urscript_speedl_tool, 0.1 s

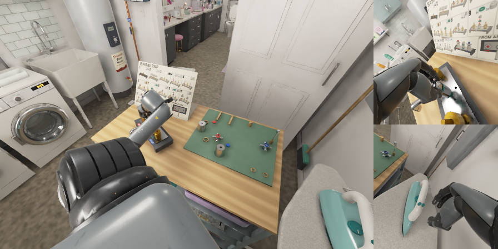R 525 438 8, 0 100 0, 69 0 73, 34, tips 17 21 123, 26 72 125, 6 72 125, -15 72 121. L -196 542 581, -2 100 2, 64 3 -77, 22, tips 17 -30 123, 25 -66 124, 6 -69 124, -13 -41 63. Base. Head 54 45. Camera 1546, 0 71 71, 100 0 0

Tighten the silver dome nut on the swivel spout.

speedl(in_tool([0.000, 0.000, 0.000, 0.00, 0.00, 0.00]), a=5) # right
rq_move(163) # right
set_thumb([0.000, 0.000, 0.000]) # right
set_index([0.000, 0.000, 0.000]) # right
set_middle([0.000, 0.000, 0.000]) # right
set_ring([0.000, 0.000, 0.000]) # right
speedl(in_tool([-0.006, -0.002, 0.002, 0.00, 0.04, 2.06]), a=5) # left
rq_move(236) # left
set_thumb([0.000, 0.000, 0.000]) # left
set_index([0.000, 0.000, 0.000]) # left
set_middle([0.000, 0.000, 0.000]) # left
set_ring([0.000, 0.000, 0.000]) # left
set_base([0.000, 0.000, 0.00])
set_head([0.00, 0.00])
